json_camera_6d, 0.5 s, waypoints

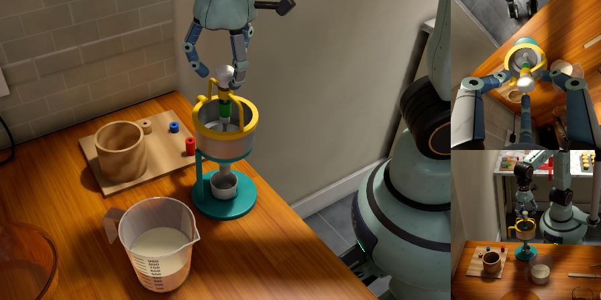R -1 -131 753, 0 74 67, -58 55 -60, 54, tips 0 -36 146, 30 18 146, -30 17 146. Base. Camera 713, 0 -74 -67
{"arm": {"position": [-0.001, -0.131, 0.753], "rotation": [0.815, 0.388, -0.431, -0.580, 0.546, -0.605], "gripper": 0.054, "thumb": [0.000, -0.036, 0.146], "index": [0.030, 0.018, 0.146], "middle": [-0.030, 0.017, 0.146]}, "base": [0.000, 0.000, 0.000]}

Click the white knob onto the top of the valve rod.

{"arm": {"position": [0.050, -0.170, 0.717], "rotation": [0.815, 0.388, -0.430, -0.580, 0.546, -0.605], "gripper": 0.056, "thumb": [0.000, -0.036, 0.146], "index": [0.031, 0.019, 0.146], "middle": [-0.031, 0.018, 0.147]}, "base": [0.000, 0.000, 0.000]}
